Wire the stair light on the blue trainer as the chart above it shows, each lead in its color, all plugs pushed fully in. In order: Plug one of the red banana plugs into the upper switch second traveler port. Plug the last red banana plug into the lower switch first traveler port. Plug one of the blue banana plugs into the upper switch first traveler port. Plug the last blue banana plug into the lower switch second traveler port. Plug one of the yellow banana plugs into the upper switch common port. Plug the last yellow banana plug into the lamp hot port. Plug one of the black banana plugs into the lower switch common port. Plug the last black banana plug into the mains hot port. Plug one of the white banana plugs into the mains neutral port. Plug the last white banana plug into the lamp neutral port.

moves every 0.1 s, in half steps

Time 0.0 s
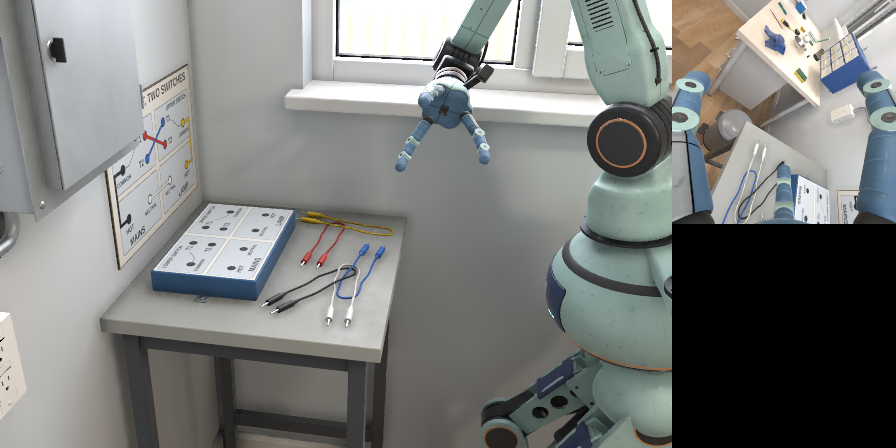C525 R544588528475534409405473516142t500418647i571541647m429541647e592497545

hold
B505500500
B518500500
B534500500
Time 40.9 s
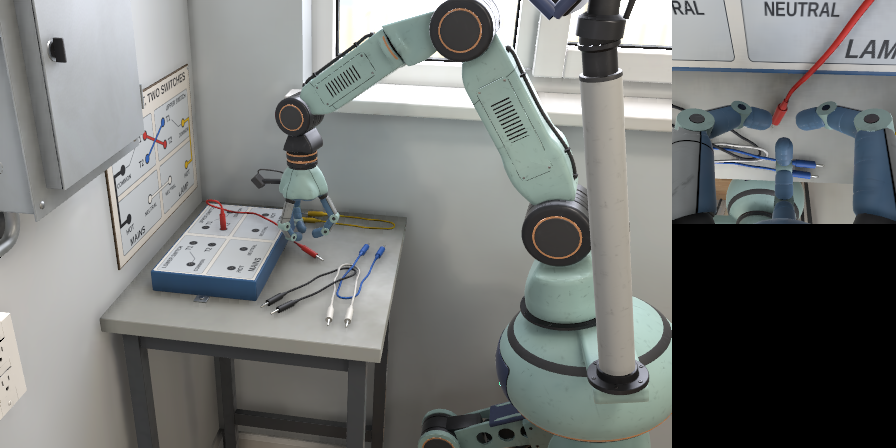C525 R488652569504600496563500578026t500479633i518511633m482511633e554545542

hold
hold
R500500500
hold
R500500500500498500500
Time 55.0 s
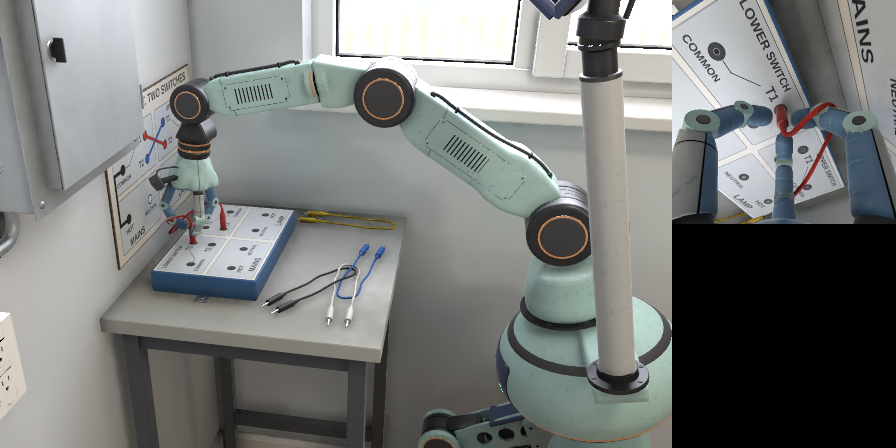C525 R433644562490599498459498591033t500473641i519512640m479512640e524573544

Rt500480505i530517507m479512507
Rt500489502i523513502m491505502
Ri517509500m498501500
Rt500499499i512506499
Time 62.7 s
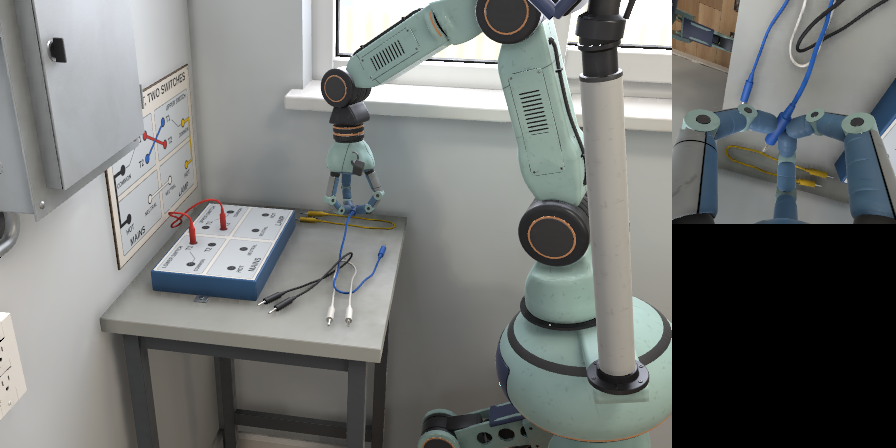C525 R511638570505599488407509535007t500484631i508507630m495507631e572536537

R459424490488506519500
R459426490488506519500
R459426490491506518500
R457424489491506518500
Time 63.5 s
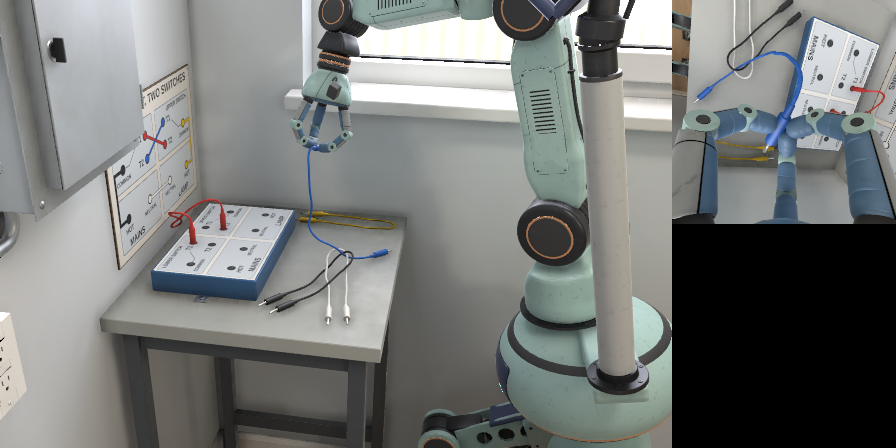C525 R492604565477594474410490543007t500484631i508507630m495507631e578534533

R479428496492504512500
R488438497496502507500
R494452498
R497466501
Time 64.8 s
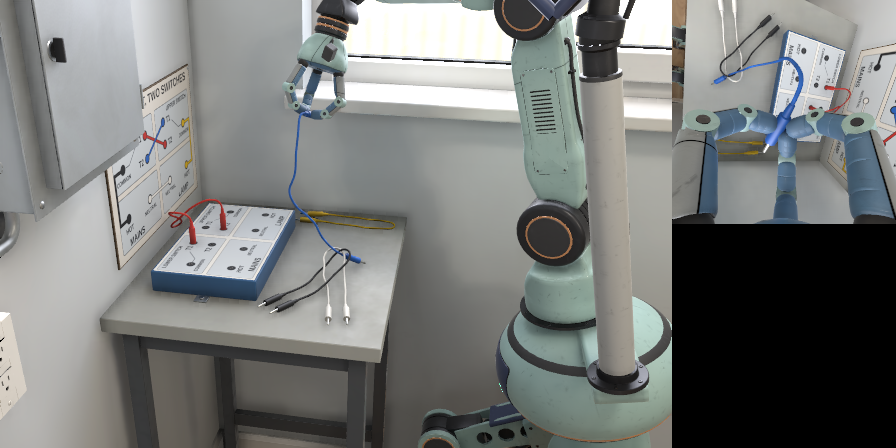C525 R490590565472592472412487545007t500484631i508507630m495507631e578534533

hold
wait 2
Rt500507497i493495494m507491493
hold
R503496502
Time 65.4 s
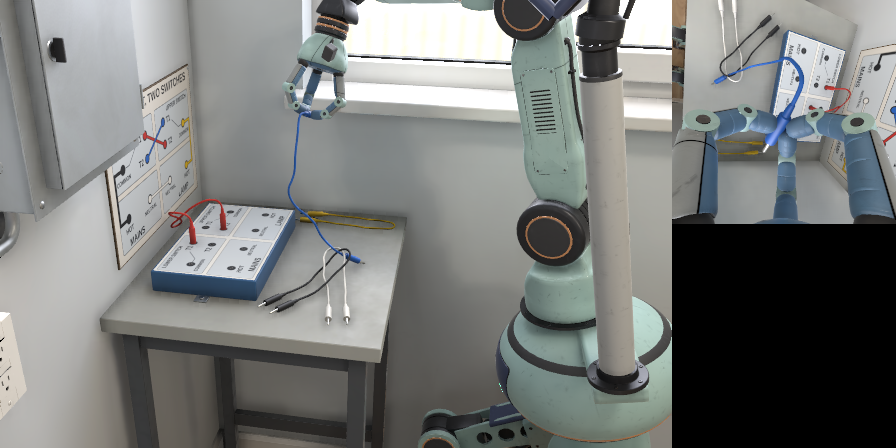C525 R490590565472592472412487545007t500484632i508507630m495507631e578534533

R508490503
R513482506
R521474508
R525470509
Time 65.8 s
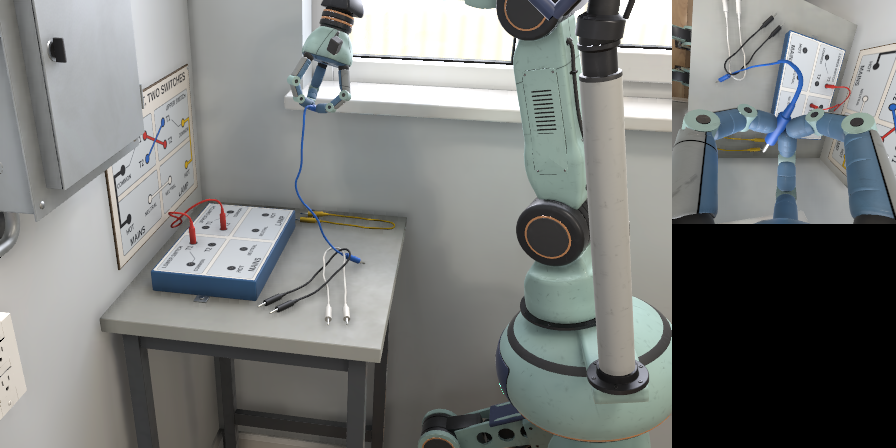C525 R492586566472592472412487545007t500484632i508507630m495507631e580534532

R527470510
R526470512
R526470512
R524470511
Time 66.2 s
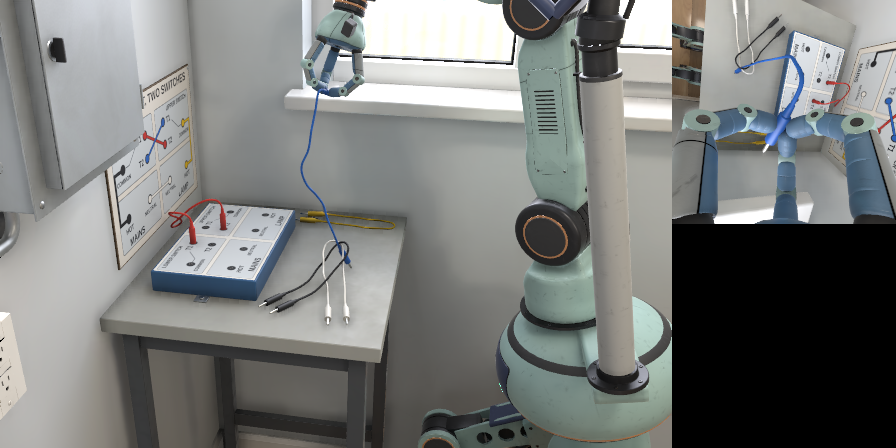C525 R498580568472592472412487545007t500484632i508507630m495506631e582533530

R522468509
R521468508
R514472504
R508476503
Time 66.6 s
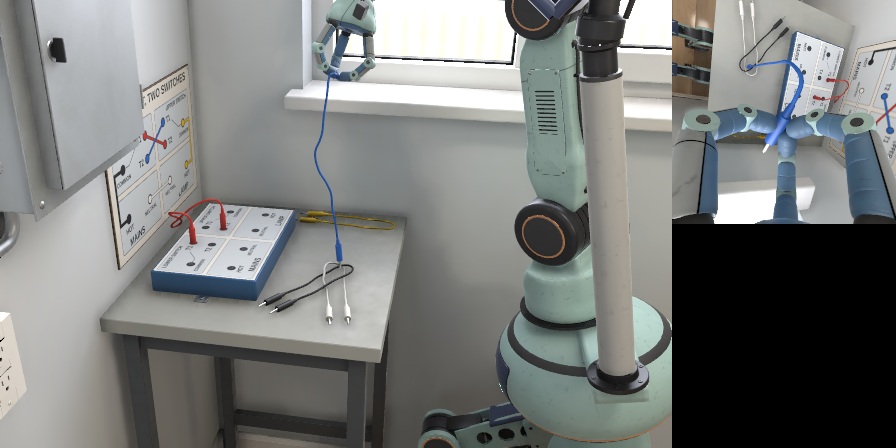C525 R503572570472592472412487545007t500484632i508507630m495506631e582533530

R503482502
R500488500
hold
R500500500
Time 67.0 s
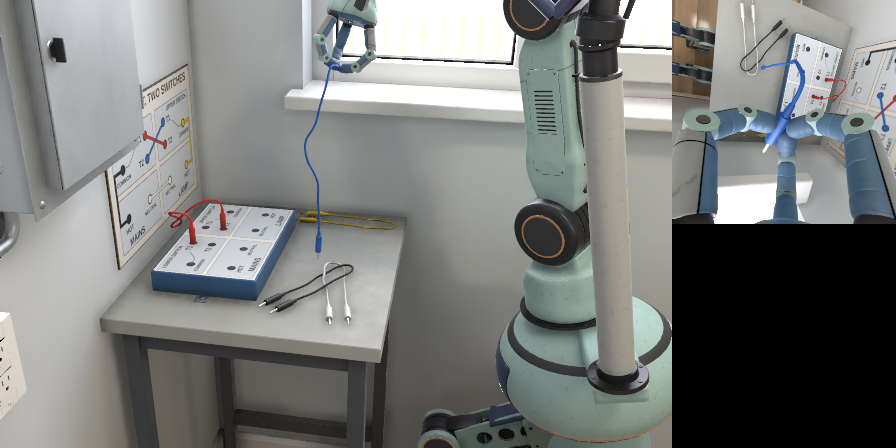C525 R503570570472592473412487545007t500484632i508507630m495506631e582533530

hold
hold
hold
hold
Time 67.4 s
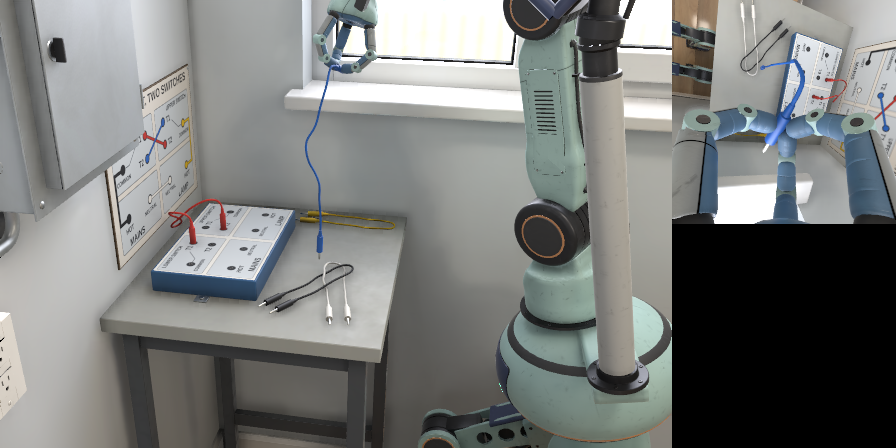C525 R503570570472592472412487545007t500484632i508507630m495506631e582533530

hold
hold
hold
R508502510
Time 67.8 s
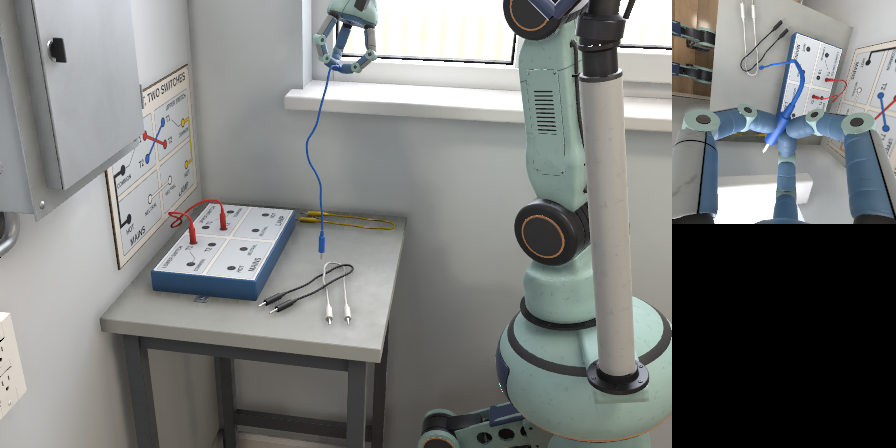C525 R503570570472592472412487545007t500484632i508507630m495506631e582533530

R518506521
R524512529
R528516534
R531518541
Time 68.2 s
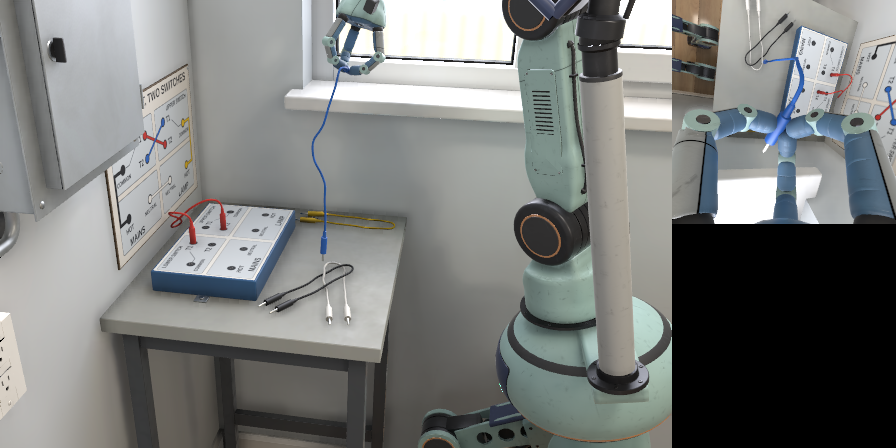C525 R508572576472592472412487545007t500484632i508507630m495506631e582533530

R526524545
R504534550504500498500
R478544550506502494500
R450546537507504493500
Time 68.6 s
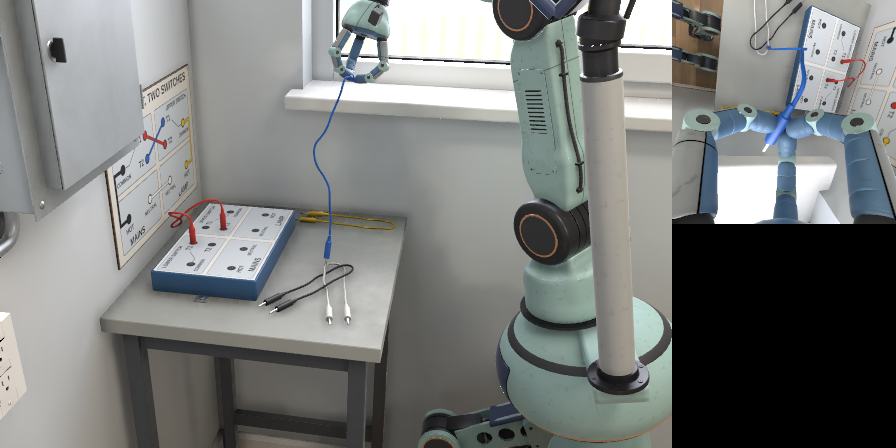C525 R509579587474593474412488545007t500484632i508507630m495506631e578535535

R434544522507504493500
R428542513508504491500
R428544509510504492500i493495493m507490492
R429550507510504492500
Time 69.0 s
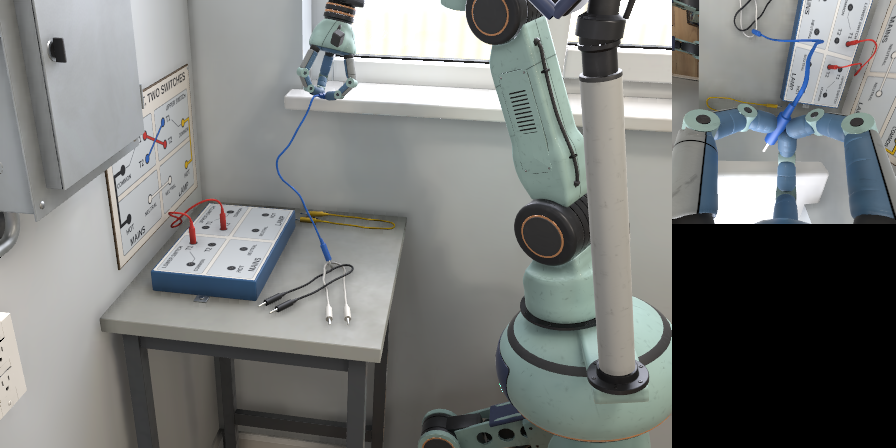C525 R496588591479595479412491547007t500484632i508507630m495506631e569538543

R433554505511506490500
R438556504511506490500
R444560502511506490500
R448566500512506489500
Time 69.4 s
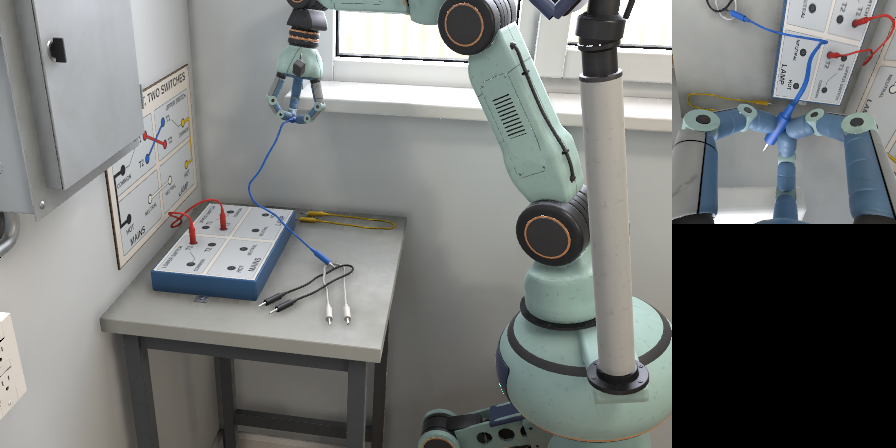C525 R480602592487599489414495550007t500484632i508507630m495506631e559544548

R451570499512506489500
R454572497512506489500
R456572495511506490500
R458574492509506489500
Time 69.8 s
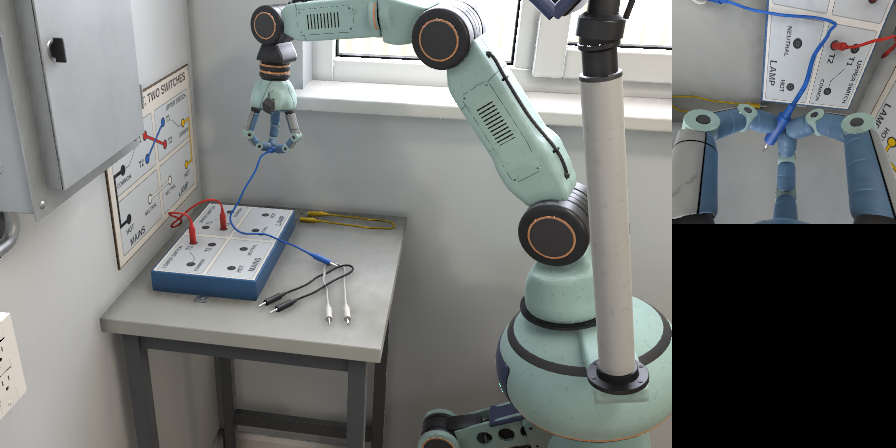C525 R470618592496600497416498554007t500484632i508507630m495506631e548551551

R460576491508504491500
R465580492509504494500
R473578495508504495500
R481570497505502496500
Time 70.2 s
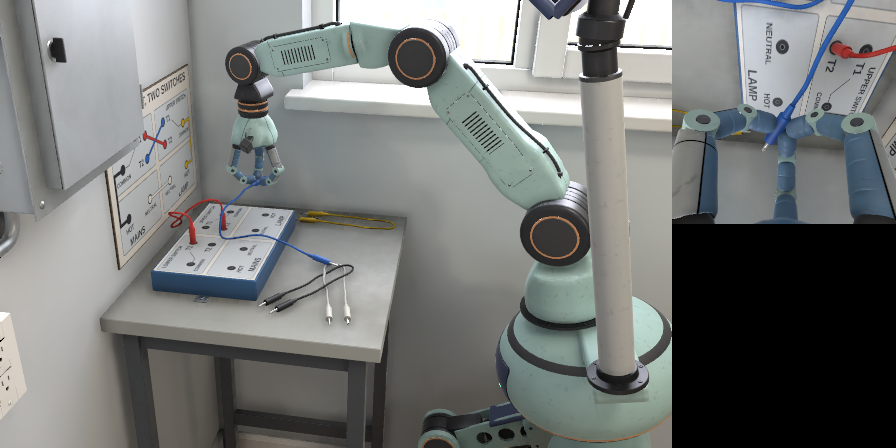C525 R463635591502600503417500557007t500484632i508507630m495506631e539559552

R487562499
R493548500
R497532501
R499520502
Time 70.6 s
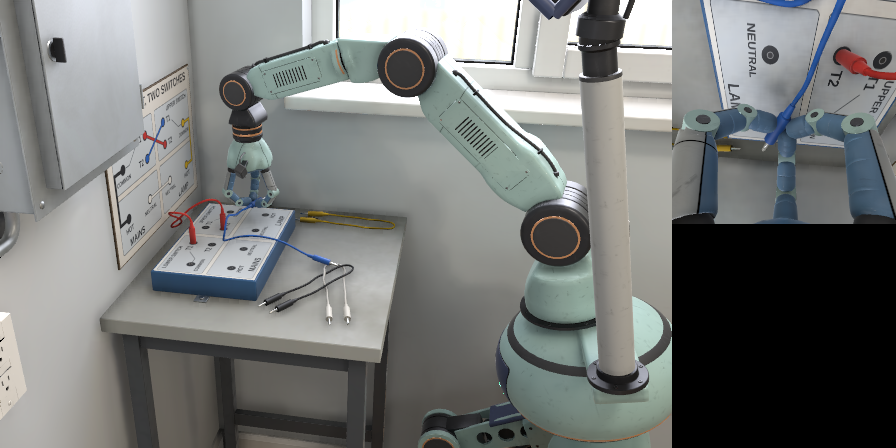C525 R461646591503600504418500557007t500484632i508507630m495506631e535562553

R500512500
R500506500
hold
hold
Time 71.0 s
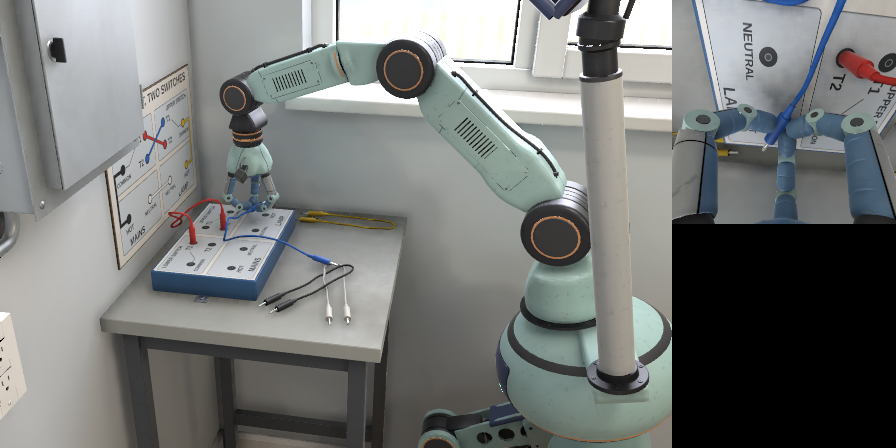C525 R461647591503600504418500557007t500484632i508507630m495506631e535563553

hold
R500508500
R503518499
R503522499
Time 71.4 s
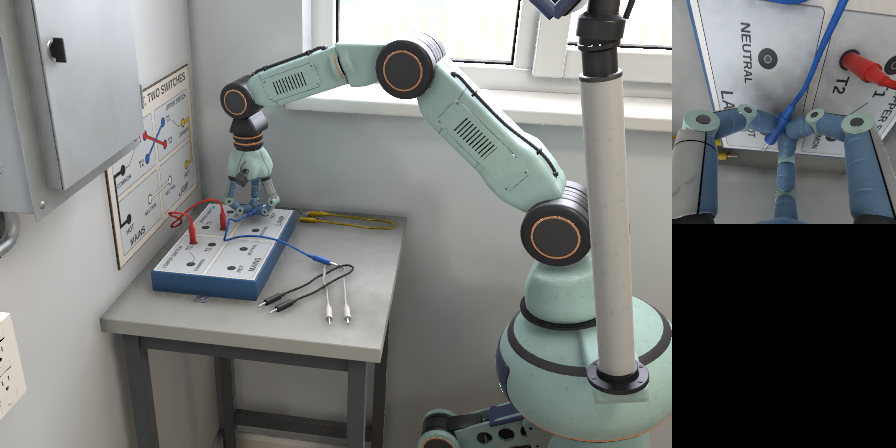C525 R461649591503600504418500557007t500484632i508507630m495506631e534563553

R500520500t500505497i495497495m505494494
R500516500t500502499i498499498m502497498
R500510500t500499500i501500500m499500500
Rt500497500i503501500m497501500
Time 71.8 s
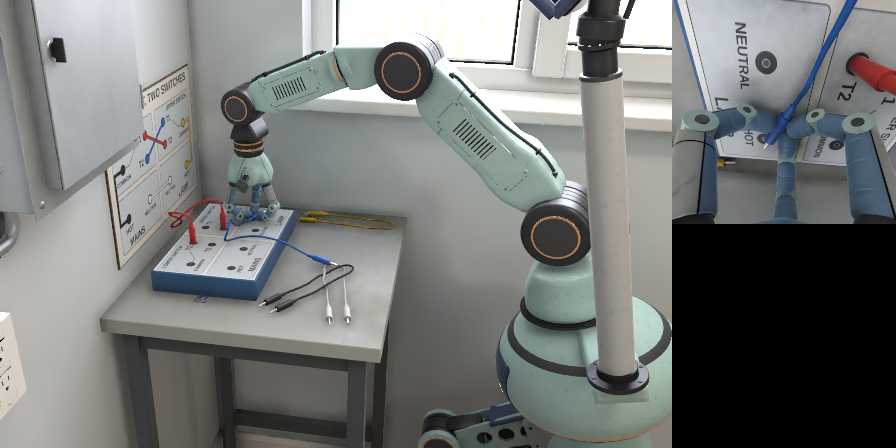C525 R461653591503600504418500557008t500483632i508507630m494507631e534564553

R498504499t500497500i503502500m497502500
R498506499
Rt500498500
Rt500505502i500497503m501496502
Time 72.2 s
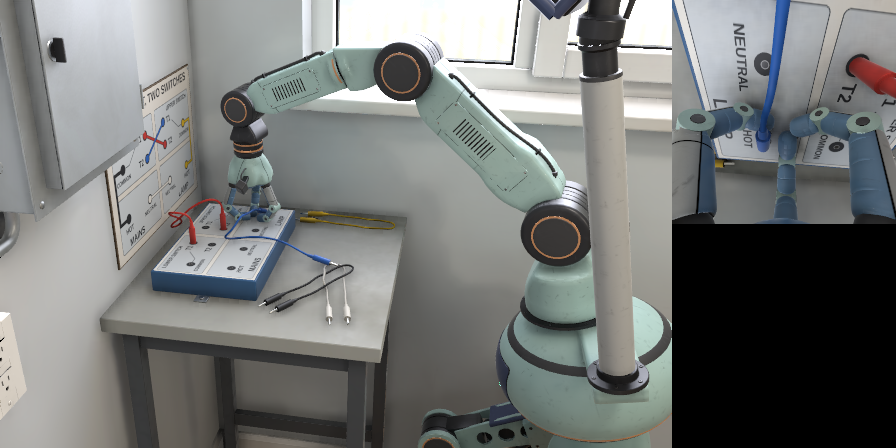C525 R461653591503600504418500557013t500481631i511509630m492509631e534564553

Rt500505502
Ri499497502
Rt500505500i497497501m503496500
R500506500t500505500i497497501m503497500
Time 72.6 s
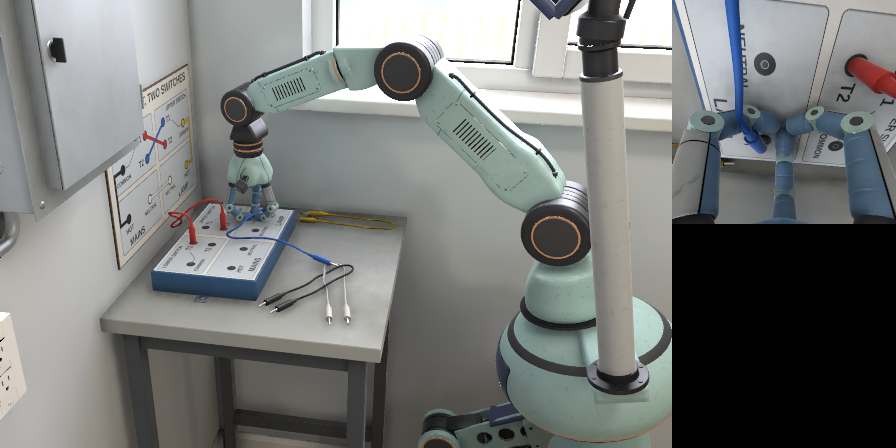C525 R461653591503600504417500557003t500488632i509505632m494504633e534564553

Ri497498500
Rt500504500i496498500m502499500
Rt500505500i496498500
hold
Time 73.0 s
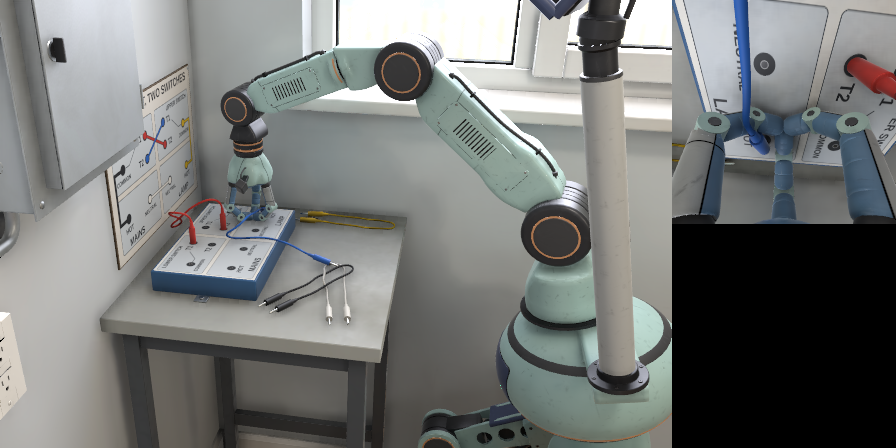C525 R461653591503600504418500557000t500492633i507504633m494503633e534564553

Rt500501500i499500500
Rt500504497i495497496m506496496
Rt500507495i491494493m510494492
Rt500509494i488493491m512493490
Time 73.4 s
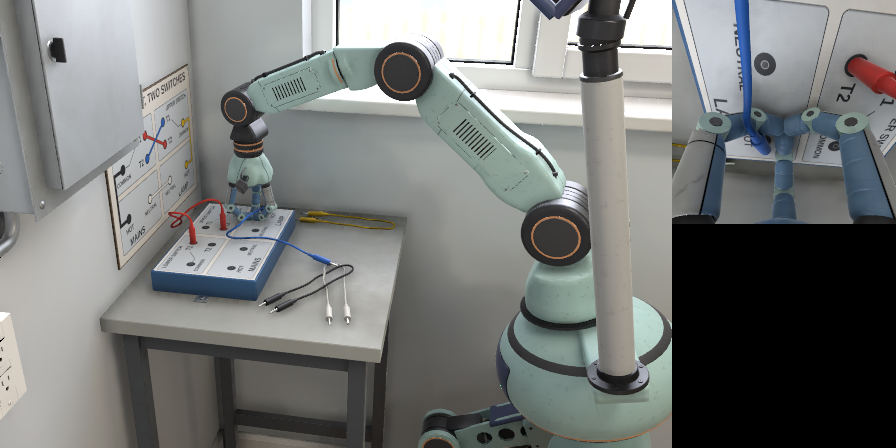C525 R461653591503600504418500557000t500493632i506503632m495503632e534564553

hold
Ri489494492
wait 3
R500500500t500505495i491495493m510494492
R500496500t500498498i499500497m501500496
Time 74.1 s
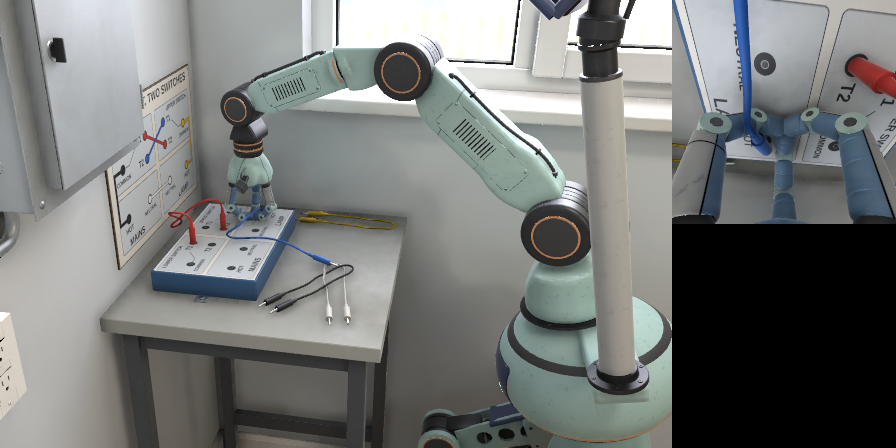C525 R461653591503600504418500557000t500493632i506503632m495503632e534564553

R502490501t500489500i509505500m490505499
R502488501t500494501i505504501m493504500
R500492500t500485502i515509502m485509501
Rt500481503i520512506m479512506
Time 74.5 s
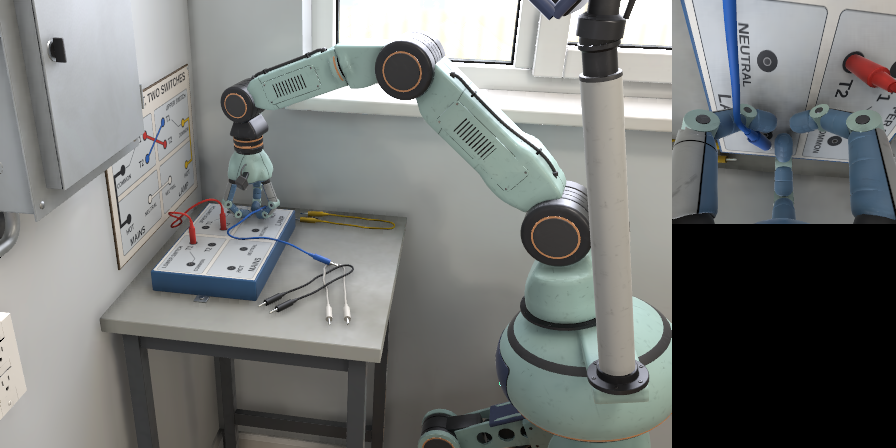C525 R461651591503600504418500557021t500481633i516509632m484509632e534563553

Rt500480505m482511506
Ri512507504
hold
hold
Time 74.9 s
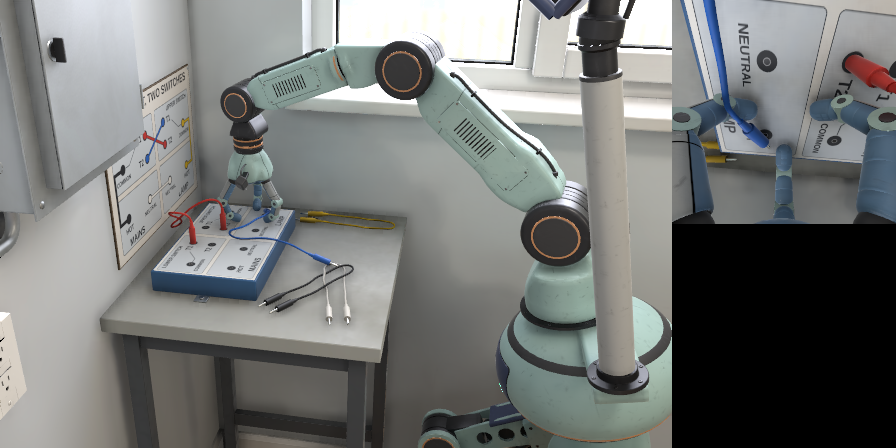C525 R461651591503600504418500557055t500464637i531518637m469518638e534563553

R503498499
R504492500t500505497i495497495m504497495
R506478502t500514495i490494495m510494495
R508466503t500512496i490494496
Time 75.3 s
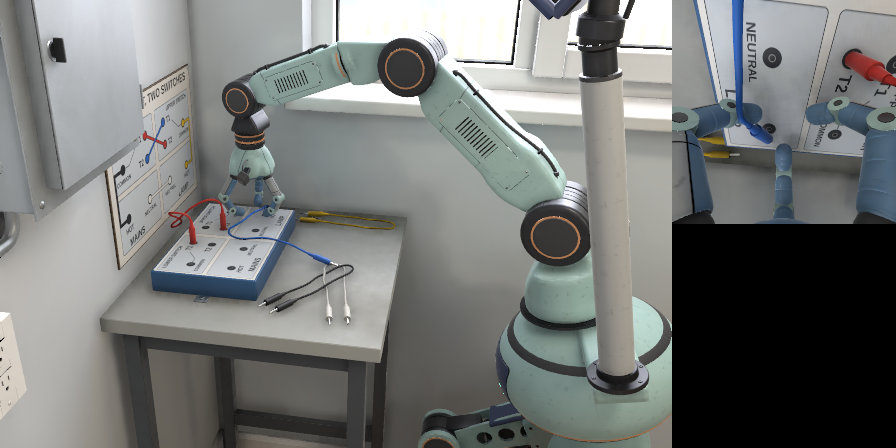C525 R462649591503600504417500556046t500469635i527515634m473515634e535562553

R509464501i492495499m508495499
R509466501t500502499m505497499
R506472502
R504482500t500497500i497498499m503498499
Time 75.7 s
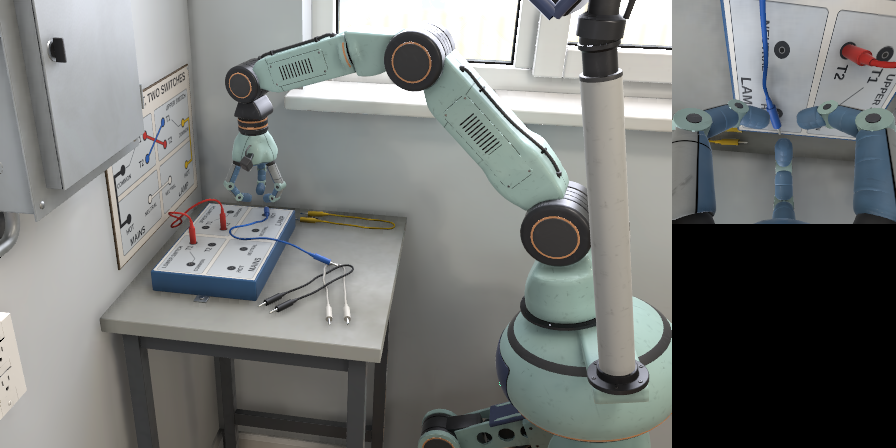C525 R463641591503600504418500557029t500477633i519511633m481511632e538559552

R502490501t500502500i499500500m501500500
hold
hold
hold
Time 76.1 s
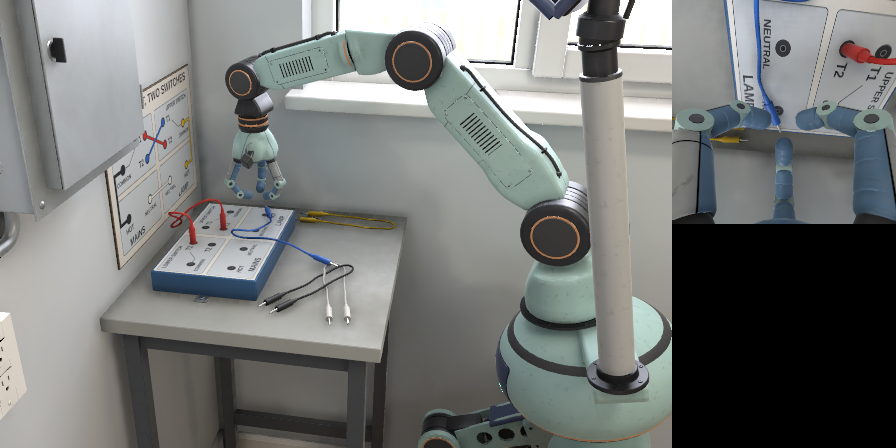C525 R464640591503600504418500557026t500478633i518511633m482511632e538559552

R500492500500492500500
R502484501498482499500
R505484503497468501500
R509492508497456501500
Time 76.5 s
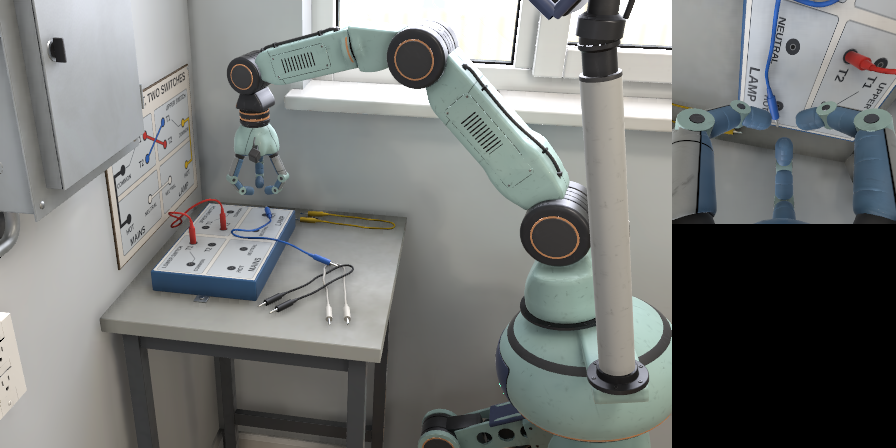C525 R464638592503600503410501544026t500478633i518511633m482511632e539558552

R513498513496444500500
R516500515494438501500
R515504514494442501500
R512504510497450501500
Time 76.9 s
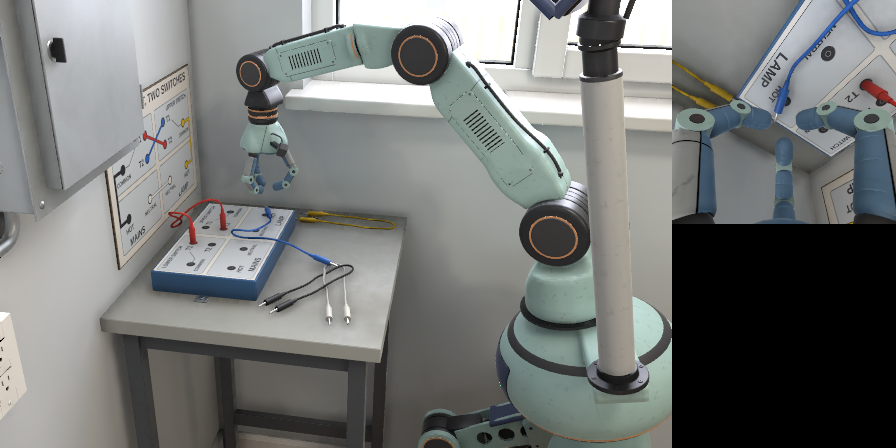C525 R467638594501600501400501502026t500478633i518511633m482511632e541557553

R509506508497462501500
R506506506499474502500
R503508502499486502500
R502508501500494500500
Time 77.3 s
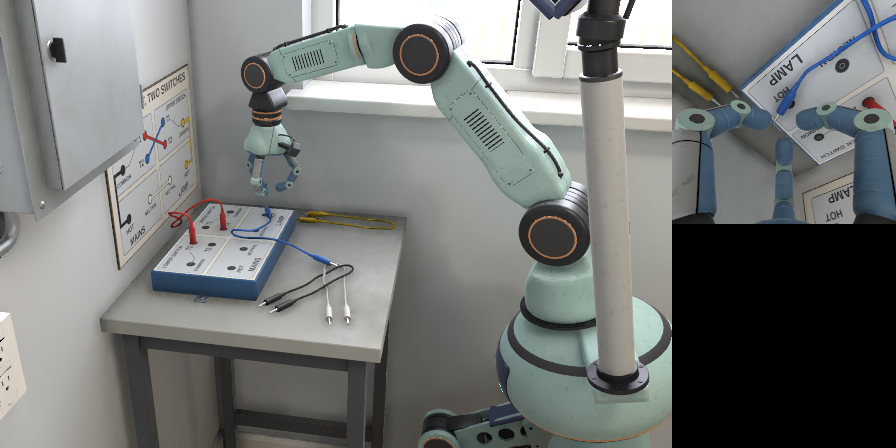C525 R469639596500600499402500481026t500478633i518511633m482511632e542556554

hold
R500502500500498500500
hold
hold
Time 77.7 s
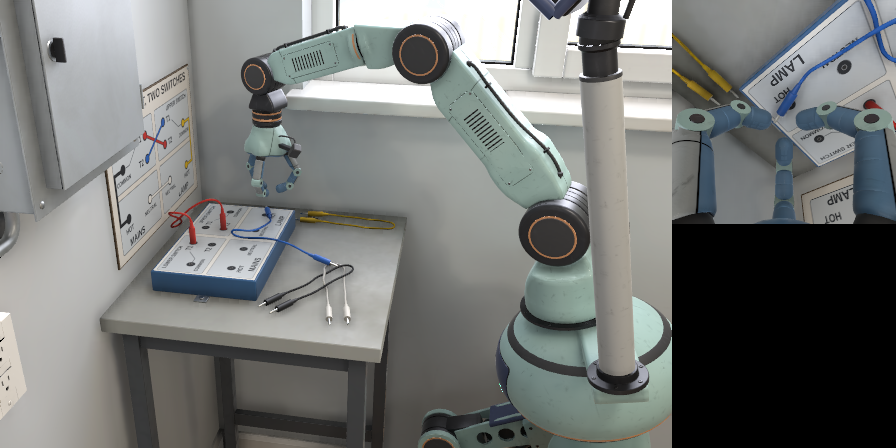C525 R469640596500600499402500479026t500478633i518511633m482511632e542557554

R498508499
R498518496
R496526495502498501500
R494530494502496501500
